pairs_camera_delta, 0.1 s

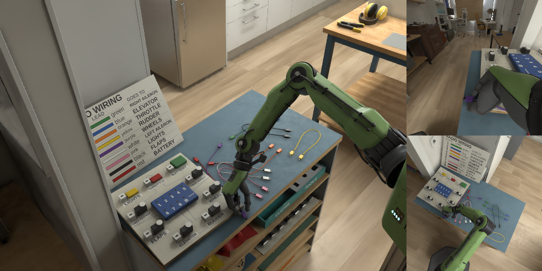R 133 254 1287, 34 92 22, -86 39 -32, 9, tips 15 30 125, 16 63 126, 6 43 74, -10 40 66. Base. Camera 1941, -4 -75 -66

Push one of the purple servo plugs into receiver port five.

position x=+1 y=+4 z=+2 rotation rx=+0.7 ry=+0.2 rz=+0.8 index index_x=+0 index_y=+0 index_z=+0 middle middle_x=+0 middle_y=+0 middle_z=+0 ring ring_x=+0 ring_y=+0 ring_z=+0 | base forward=+0 left=+0 turn_left=+0.0
